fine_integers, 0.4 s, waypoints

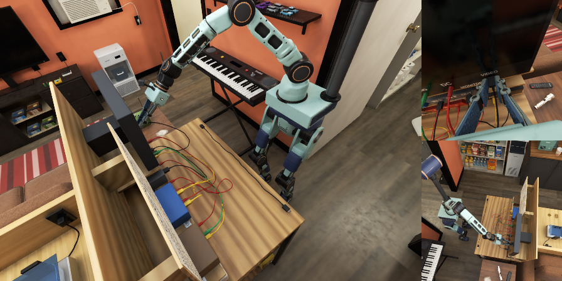R 711 -300 278, 76 -1 -64, -2 -100 0, 19. Base. Camera 800 487 889, -32 -58 -74, -80 59 -11
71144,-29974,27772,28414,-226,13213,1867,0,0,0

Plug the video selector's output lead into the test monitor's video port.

71073,-29899,27774,28415,-231,13209,3398,-20,2,-2
